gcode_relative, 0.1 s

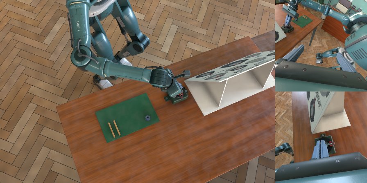R 607 -236 938, 28 52 -81, 88 -48 0, 2. L 383 97 1142, -25 -80 -54, -97 18 18, 110. Base. Camera 716 -760 1918, -22 36 -91, 79 61 5

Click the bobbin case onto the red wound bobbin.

T1 G91 G1 X0.0 Y0.0 Z0.0 A0.0 B0.0 C0.0 S0.3
